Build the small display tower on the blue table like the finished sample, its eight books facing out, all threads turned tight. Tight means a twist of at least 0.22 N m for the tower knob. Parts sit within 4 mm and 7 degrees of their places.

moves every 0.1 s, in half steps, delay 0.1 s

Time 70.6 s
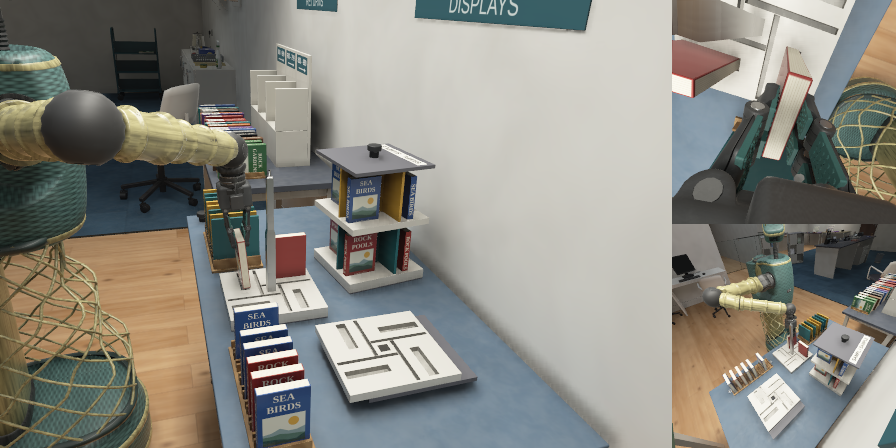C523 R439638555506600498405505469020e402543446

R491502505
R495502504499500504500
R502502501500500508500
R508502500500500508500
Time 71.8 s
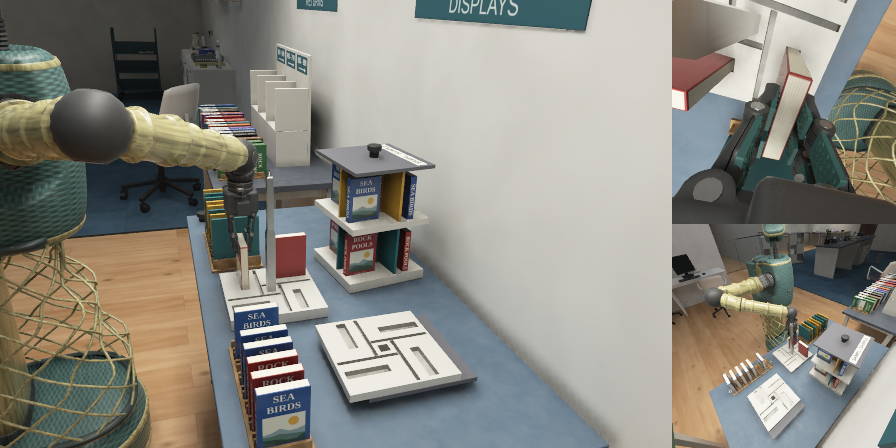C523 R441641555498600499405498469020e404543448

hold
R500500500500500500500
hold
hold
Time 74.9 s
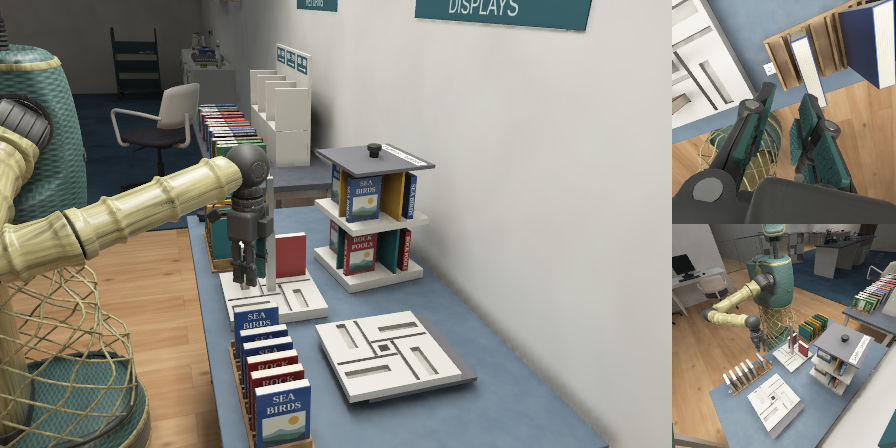C523 R457627486498600501469500405027e360592419

R539504386498454499500
R539504386498454499500
R539504386498454499500
R535506395498458499500e500500500
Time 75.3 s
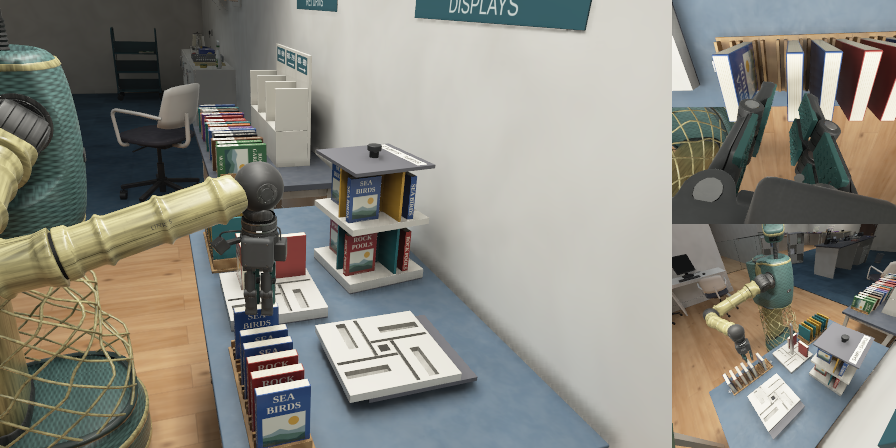C523 R466628461498600500503500400027e356594418

R530508413498462499500e502502501
R519518447498476499500
R507526479496488499500
R498518501
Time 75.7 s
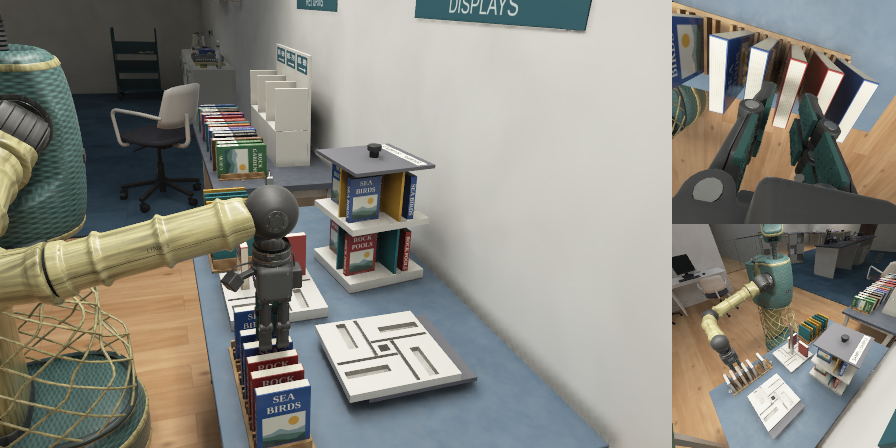C523 R473632441498600501529502404027e357594419

hold
hold
hold
R495492512
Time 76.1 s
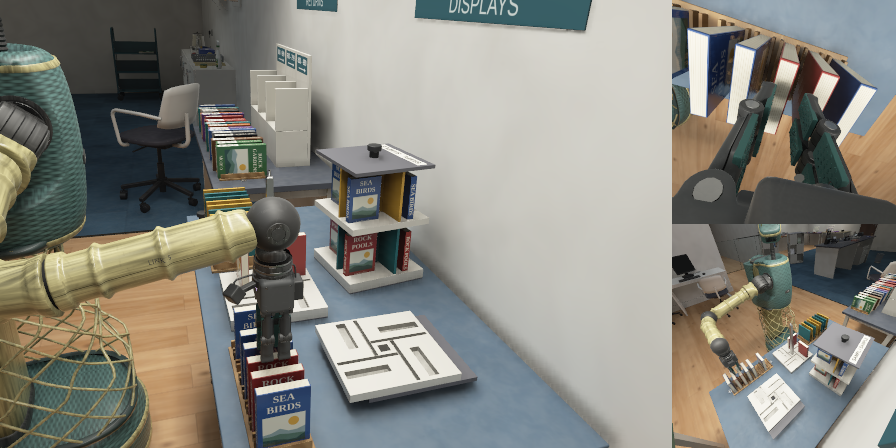C523 R473635440498600500531500405027e356594418

hold
hold
R500498506500500500500
R500500506
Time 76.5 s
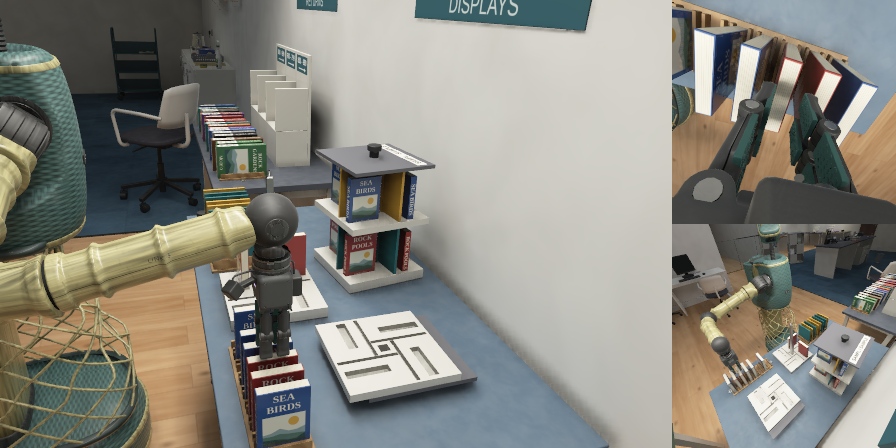C523 R473634441499600499531499405027e356594418

R500500508
hold
hold
hold
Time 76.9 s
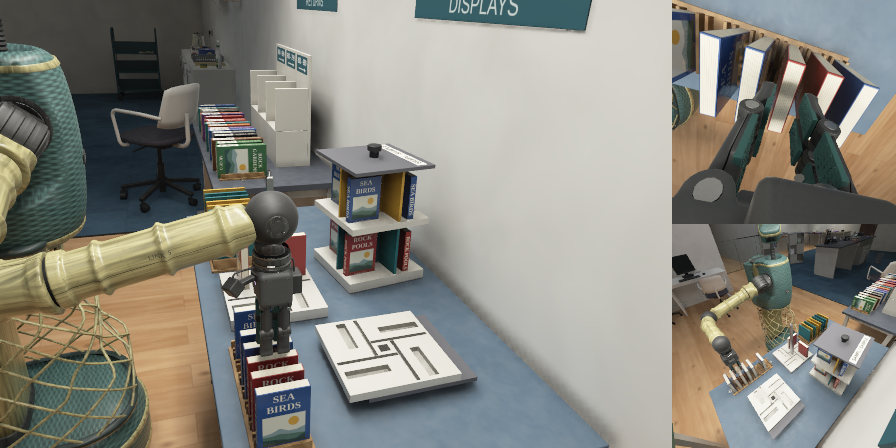C523 R473633442499600499531499405027e356594418

R499524502
R499544502
R500552500
R500544500
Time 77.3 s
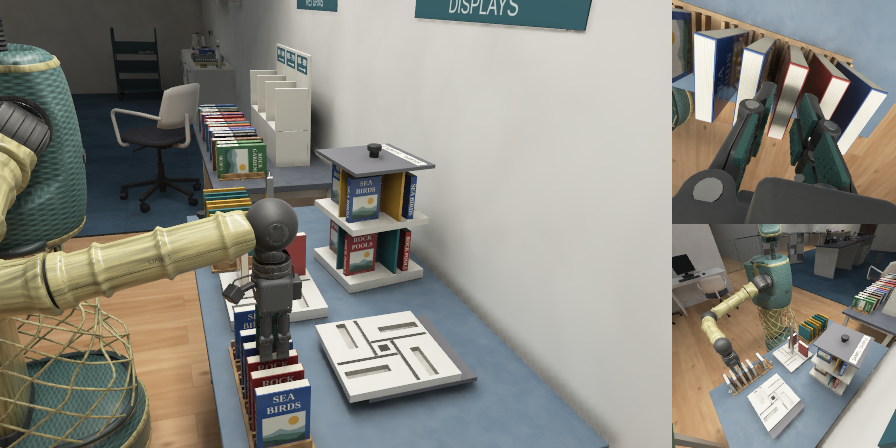C523 R473638442499600499531499405027e355595418

R500528500
hold
R499502502
R499500502500500500473
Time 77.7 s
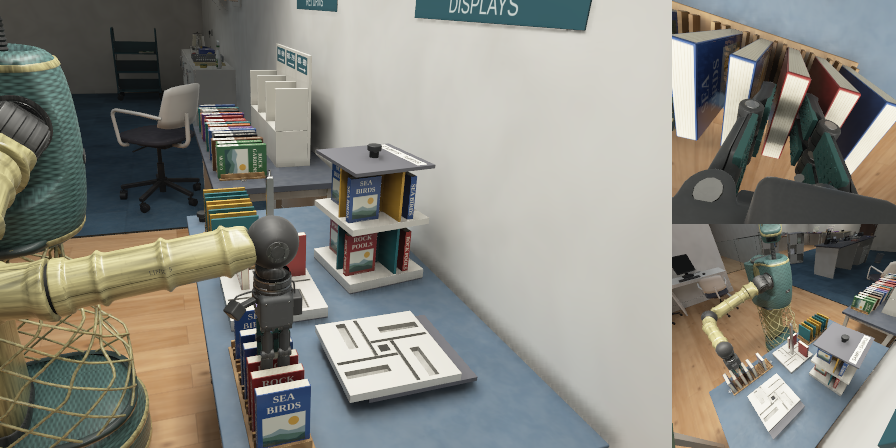C523 R473644441499600499531499405027e355595418

hold
hold
hold
hold
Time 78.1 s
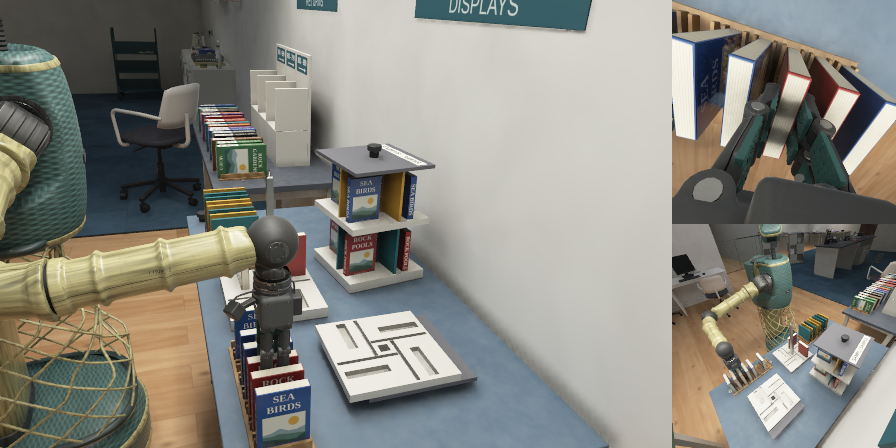C523 R473644441499600499531499405020e355595418

hold
hold
hold
R498502501
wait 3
R499482502
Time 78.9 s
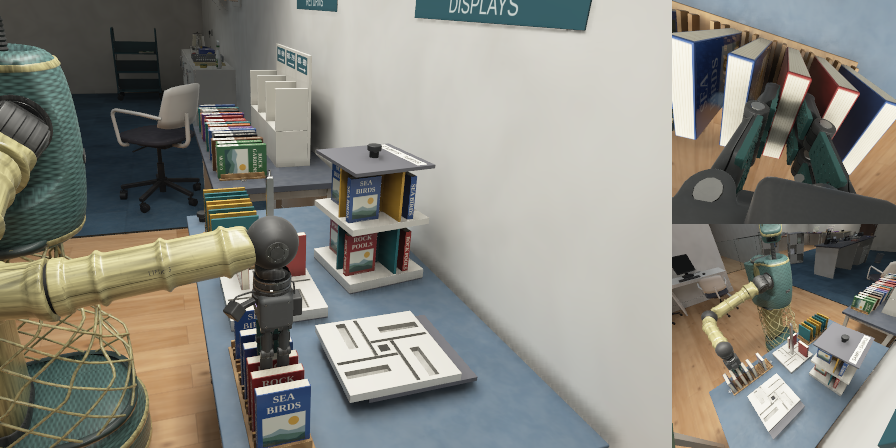C523 R473644441499600499530500405020e355595418

R499456502
R499422502e513492503
R497398503e518488503
R497384505e519480503
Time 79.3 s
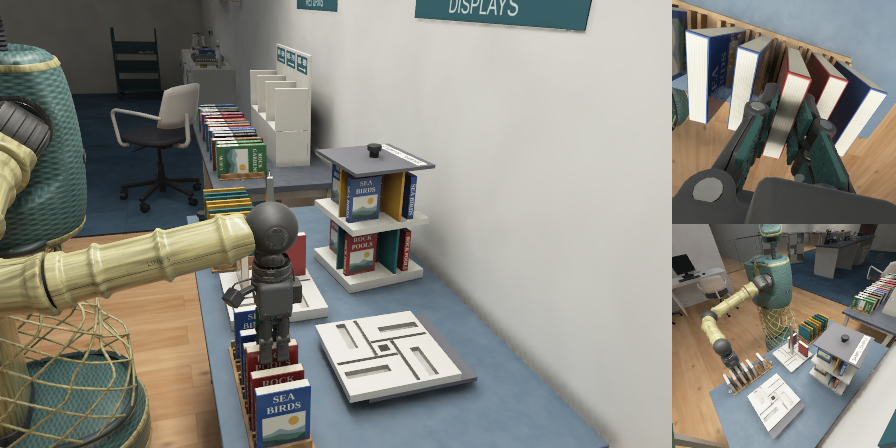C523 R473635441499600499530500405020e355594418

R499380511500498500500
R500382523500492500500
R501388541500484500500
R504416574502468501500
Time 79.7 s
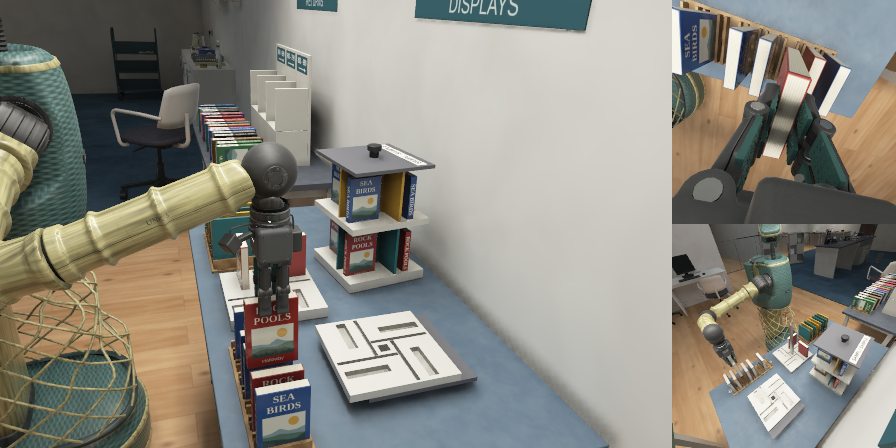C523 R473610442499600499533500406020e360589419

R507446602502456501500
R510482618502448499500
R511506623504444499500
R511520622504444501500
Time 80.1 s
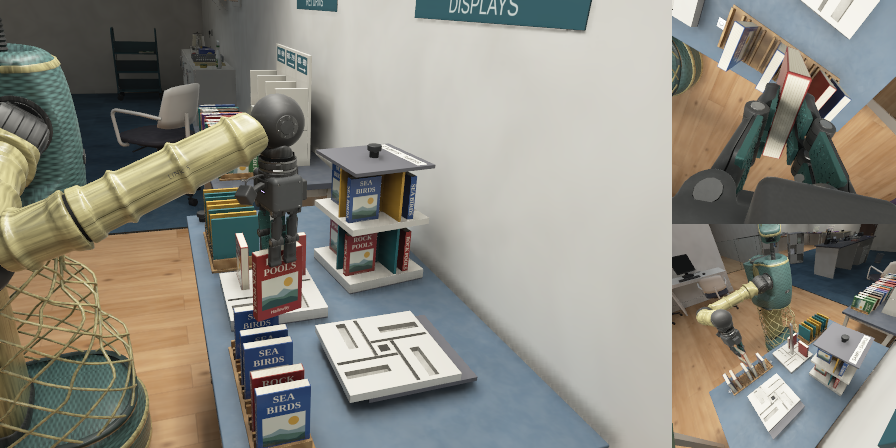C523 R474598461499600500560501420020e368578421

R510524620504444501500
R510526620504444501500
R512526617504444501500
R512526617504444501500
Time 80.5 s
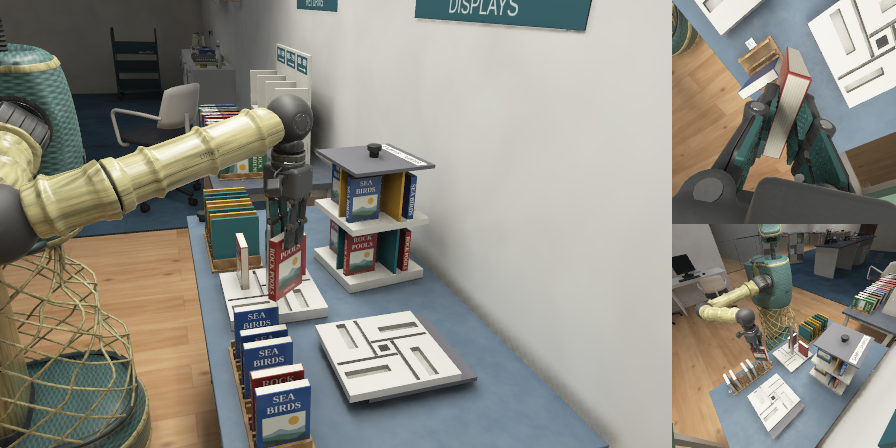C523 R476603487497600502587503451020e377566425

R512528617504444501500
R513528615504444501500
R512532611502446501500
R512546603502448501500
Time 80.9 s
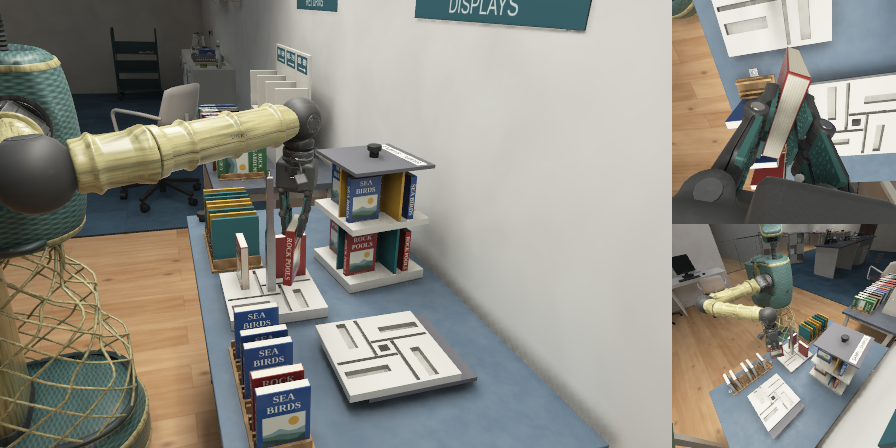C523 R478608513495600502600505492020e390552434

R512566590502454501500
R511590563502466501500
R510604535504478501500e534520526
R508592508504488501500
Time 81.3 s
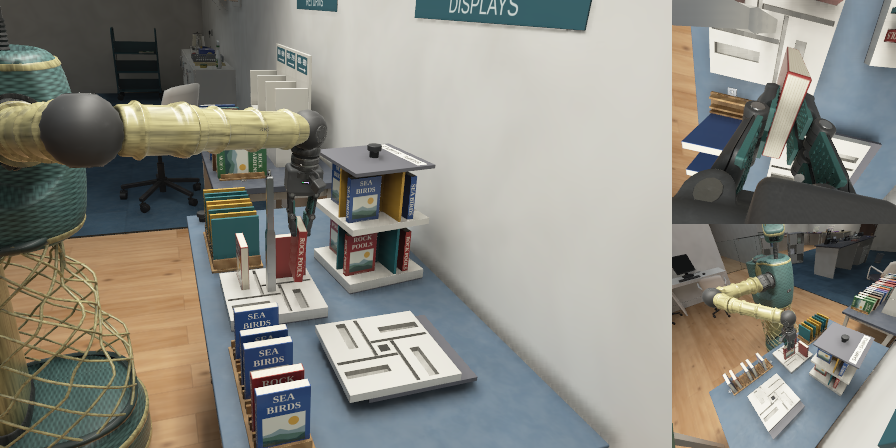C523 R480621534493600499596507525020e403544447

R505568495
R500530500
hold
hold
